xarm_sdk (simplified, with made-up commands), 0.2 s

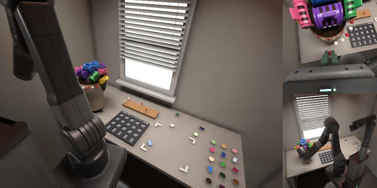R 329 278 254, 48 -19 -86, -36 -93 1, 10. Base. Camera -204 -259 672, 81 18 -56, 26 -96 6
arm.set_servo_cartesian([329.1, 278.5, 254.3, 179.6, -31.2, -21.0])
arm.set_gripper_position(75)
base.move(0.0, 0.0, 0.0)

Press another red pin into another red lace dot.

arm.set_servo_cartesian([335.5, 276.2, 252.9, 180.2, -31.4, -21.8])
arm.set_gripper_position(0)
